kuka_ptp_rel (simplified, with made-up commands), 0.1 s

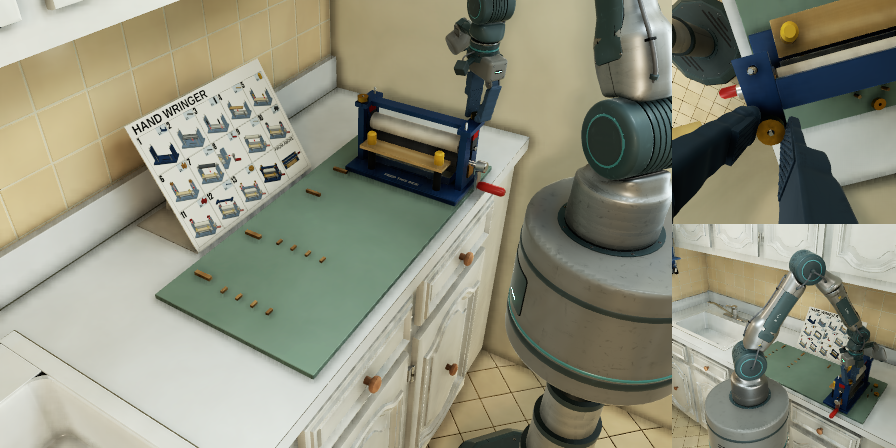R joints 59 26 119 1 32 83, 278 -405 197, 3 -4 -100, 61 -79 5, 24. Torso joints 330. Base. Camera 290 936 852, 18 -78 -60, -98 -22 -2

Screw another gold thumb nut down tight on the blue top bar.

PTP_REL {A1 -0.03, A2 -0.02, A3 0.05, A4 -0.39, A5 -0.10, A6 3.17}
GRIP(14.1)
